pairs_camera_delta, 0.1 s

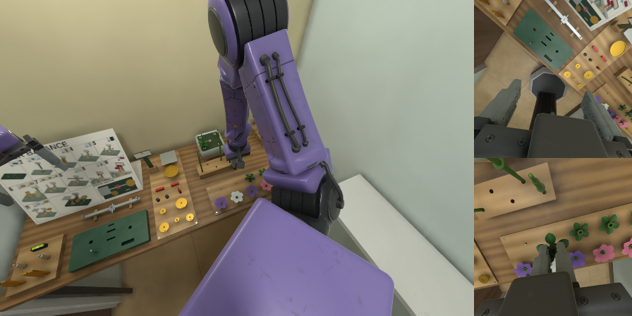R -4 22 734, -3 54 84, 95 -25 20, 13. L -443 49 374, 0 61 79, 57 -65 50, 94. Base. Head -55 52. Camera 730, 0 -61 -79

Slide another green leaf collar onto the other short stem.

R: position x=-4 y=-62 z=-14 rotation rx=-0.1 ry=+0.2 rz=-0.1 grip=-5 | L: position x=+0 y=-1 z=+1 | base forward=+0 left=+0 turn_left=+0.0 | head pan=+0.1 tilt=+0.0
